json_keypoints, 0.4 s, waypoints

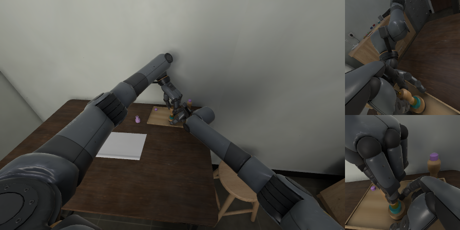R 663 221 25, -14 72 -67, 99 8 -12, 33, tips 17 12 124, 27 80 125, 6 44 75, -13 40 66. L 664 233 91, -1 -1 -100, 27 96 -1, 8, tips 14 -29 123, 25 -63 125, 6 -45 63, -14 -43 56. Base. Head 21 41. Camera 129 30 553, 70 26 -66, 35 -94 0
{"right": {"points": [680.6, 134.1, 106.1, 637.1, 218.7, 28.3, 689.7, 223.1, 21.9], "thumb": [17.4, 12.2, 123.6], "index": [26.6, 80.1, 125.1], "middle": [5.6, 43.8, 74.6], "ring": [-13.1, 39.9, 66.2]}, "left": {"points": [664.4, 233.6, 210.8, 667.4, 246.3, 90.7, 659.7, 219.5, 90.9], "thumb": [13.6, -29.4, 122.8], "index": [24.9, -62.8, 124.8], "middle": [5.6, -44.9, 63.2], "ring": [-13.6, -43.2, 56.4]}, "base": [0.0, 0.0, 0.000], "head": [0.360, 0.722]}

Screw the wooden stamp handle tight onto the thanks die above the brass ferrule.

{"right": {"points": [686.5, 110.9, 111.9, 642.7, 195.6, 34.2, 695.8, 200.0, 27.7], "thumb": [17.3, 12.1, 123.6], "index": [26.7, 80.2, 124.7], "middle": [5.6, 43.8, 74.7], "ring": [-13.3, 40.2, 65.8]}, "left": {"points": [664.6, 233.5, 210.5, 666.5, 242.5, 90.5, 661.0, 223.3, 90.6], "thumb": [24.1, -62.2, 109.1], "index": [21.9, -30.7, 108.6], "middle": [5.6, -44.4, 63.6], "ring": [-13.5, -42.8, 56.4]}, "head": [0.362, 0.720]}
